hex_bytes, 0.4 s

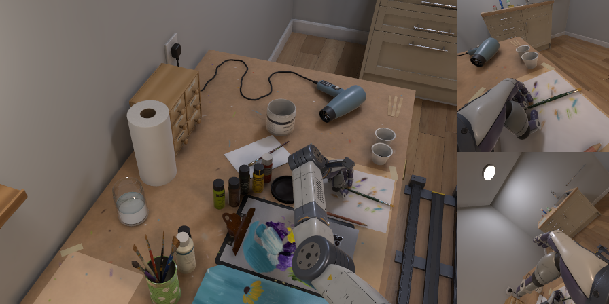R 515 472 555, -68 0 73, 73 -5 68, 96, tips 15 -12 123, 21 106 124, 4 106 125, -13 107 122, -28 104 102. L 330 1008 857, 41 88 -23, -48 0 -88, 8, tips 17 -30 106, 18 -64 108, 6 -43 74, -10 -40 66, -22 -39 60. Camera 1012, -1 70 71, 100 1 0

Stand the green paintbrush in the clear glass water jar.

8008008008008008000008008008008008008008008008008008008008008008007DC808843800800800E9C800800800800800800800800800800800800800800800
